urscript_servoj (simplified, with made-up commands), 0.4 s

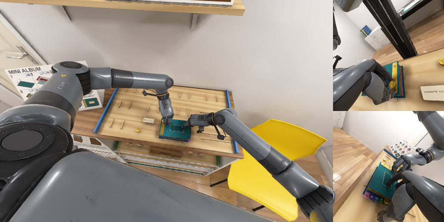R joints 26 39 -51 103 77 -53 -48, 456 -11 58, 0 15 -99, -1 99 15, 46, tips 17 3 123, 27 89 124, 6 44 75, -13 40 67. L joints 59 52 -81 90 115 -71 -104, 461 148 70, 2 -2 -100, 78 63 0, 16, tips 16 -30 123, 25 -66 126, 6 -59 123, -14 -43 56. Torso joints 822. Base. Head 19 56. Camera 116 23 705, 53 18 -83, 32 -95 0
right: servoj([0.4581, 0.6807, -0.8937, 1.7890, 1.3447, -0.9187, -0.8442])
right: rq_move(132)
right: set_thumb([0.017, 0.003, 0.123])
right: set_index([0.027, 0.089, 0.124])
right: set_middle([0.006, 0.044, 0.075])
right: set_ring([-0.013, 0.040, 0.067])
left: servoj([1.0341, 0.9094, -1.4053, 1.5749, 2.0077, -1.2340, -1.8142])
left: rq_move(212)
left: set_thumb([0.016, -0.030, 0.123])
left: set_index([0.025, -0.066, 0.126])
left: set_middle([0.006, -0.059, 0.123])
left: set_ring([-0.014, -0.043, 0.056])
set_torso([0.822])
set_base([0.000, 0.000, 0.0000])
set_head([0.3239, 0.9802])

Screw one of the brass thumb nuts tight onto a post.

right: servoj([0.4604, 0.6787, -0.9031, 1.7814, 1.3292, -0.9209, -0.8394])
right: rq_move(139)
right: set_thumb([0.017, 0.004, 0.122])
right: set_index([0.026, 0.084, 0.124])
right: set_middle([0.006, 0.043, 0.075])
right: set_ring([-0.013, 0.041, 0.067])
left: servoj([1.0345, 0.9070, -1.4049, 1.5713, 2.0084, -1.2353, -1.8151])
left: rq_move(183)
left: set_thumb([0.016, -0.025, 0.123])
left: set_index([0.026, -0.069, 0.125])
left: set_middle([0.006, -0.067, 0.124])
left: set_ring([-0.013, -0.040, 0.065])
set_base([0.000, 0.000, 0.0004])
set_head([0.3266, 0.9788])
